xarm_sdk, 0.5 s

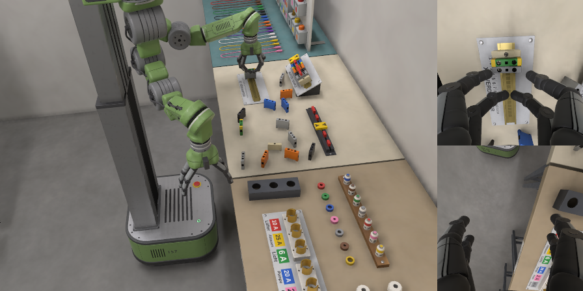R 221 -561 142, 0 0 -100, 98 22 0, 126, tips 18 -74 147, 18 74 147, -18 74 147, -18 -74 147. L 470 207 66, 2 3 -100, 100 -6 2, 53, tips 18 32 143, 18 -36 144, -18 -9 140, -18 9 140. Base. Camera 256 -1462 1057, 1 76 -65, 99 -8 -7
right.set_servo_cartesian([220.6, -561.2, 142.1, 180.0, -0.2, 102.5])
right.set_gripper_position(850)
right.move_thumb(18.4, -73.9, 146.7)
right.move_index(18.4, 73.7, 146.7)
right.move_middle(-18.4, 73.7, 146.7)
right.move_ring(-18.4, -73.7, 146.7)
left.set_servo_cartesian([469.7, 207.2, 66.4, 178.7, -1.6, 86.8])
left.set_gripper_position(354)
left.move_thumb(18.2, 32.2, 143.4)
left.move_index(18.4, -36.4, 144.0)
left.move_middle(-18.4, -8.7, 140.2)
left.move_ring(-18.4, 8.7, 140.2)
base.move(0.0, 0.0, 0.0)

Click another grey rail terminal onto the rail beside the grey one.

right.set_servo_cartesian([220.8, -561.4, 141.7, 179.9, -0.2, 102.5])
right.move_index(18.4, 73.6, 146.7)
right.move_middle(-18.4, 73.6, 146.7)
right.move_ring(-18.4, -73.6, 146.7)
left.set_servo_cartesian([513.1, 187.7, 83.6, 179.8, -4.7, 35.6])
left.set_gripper_position(601)
left.move_thumb(18.2, 51.2, 146.3)
left.move_index(18.4, -53.0, 146.3)
left.move_middle(-18.4, -49.2, 146.1)
left.move_ring(-18.4, 49.2, 146.1)
base.move(0.0, 0.2, 0.0)
